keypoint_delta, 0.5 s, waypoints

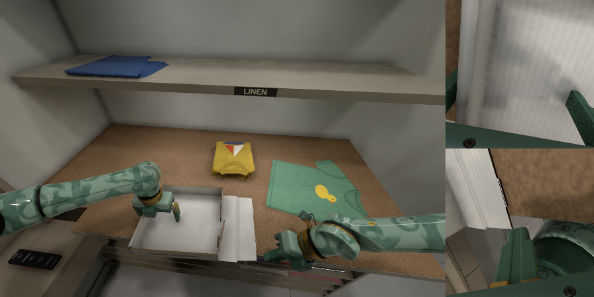R 132 556 176, -60 80 4, 79 60 -6, 0. L -215 568 305, -1 100 0, 100 1 -6, 109. Base. Head 6 40. Camera 583, 0 64 76, 100 0 0

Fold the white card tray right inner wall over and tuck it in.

R493533499488490499494498499 L503506500497504501488497500 B500500500
